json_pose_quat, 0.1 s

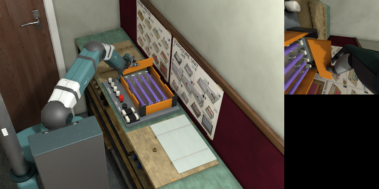R 605 -563 981, 6 -78 -62, 99 -1 12, 0, tips 15 37 125, 16 55 125, 7 45 63. Base. Camera -874 69 2225, 67 -30 -68, -41 -91 0
{"arm": {"position": [0.605, -0.563, 0.981], "rotation": [0.344, 0.658, 0.612, -0.271], "gripper": 0.000, "thumb": [0.015, 0.037, 0.125], "index": [0.016, 0.055, 0.125], "middle": [0.007, 0.045, 0.063]}, "base": [0.000, 0.000, 0.000]}

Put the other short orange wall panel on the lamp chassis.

{"arm": {"position": [0.629, -0.562, 0.973], "rotation": [0.347, 0.653, 0.618, -0.267], "thumb": [0.016, 0.047, 0.122], "index": [0.018, 0.046, 0.123]}}
